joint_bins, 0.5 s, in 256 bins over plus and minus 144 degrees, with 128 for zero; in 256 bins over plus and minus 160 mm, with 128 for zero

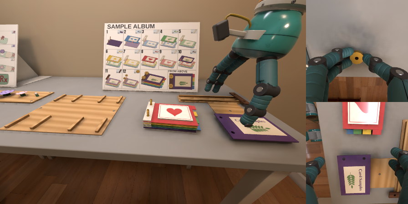R joints 89 74 -77 123 -86 72 -106, 392 -179 80, 3 15 -99, 100 -10 1, 116, tips 0 -67 146, 12 66 147, -12 66 147. L joints 53 87 -52 83 93 -78 90, 441 527 19, -1 1 -100, -15 -99 0, 16, tips 0 18 145, 12 -14 147, -12 -16 147. Torso joints 472. Base. Head -3 30. Camera 198 -5 188, 87 -4 -50, -5 -100 0

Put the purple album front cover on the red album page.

124 131 125 130 122 130 127 235 128 128 128 128 128 128 128 128 128 128 128 128 128 128 128 128 2 128 128 128 128 128 127 128 128 128 128 128 128 128 128 128
